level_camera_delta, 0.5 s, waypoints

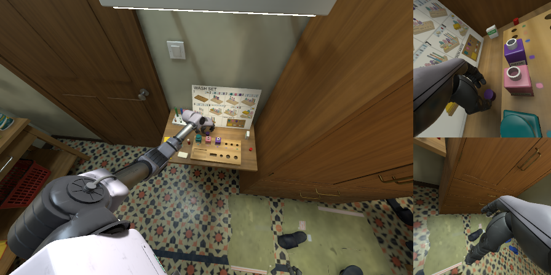R 310 772 -224, 0 100 0, 71 0 70, 96, tips 15 -12 123, 26 105 124, 5 106 125, -16 106 122, -40 102 103. L 7 812 522, 0 100 0, -91 0 -42, 37, tips 15 -21 124, 23 -73 125, 5 -73 125, -11 -40 66, -27 -37 59. Base. Head 45 60. Camera 856, 0 87 50, 100 0 0

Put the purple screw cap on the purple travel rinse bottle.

R500500500t500500500i500500500r500500500 L500514499500500499499t500500500i500500500m500500500r500500500l500500500 B500500500
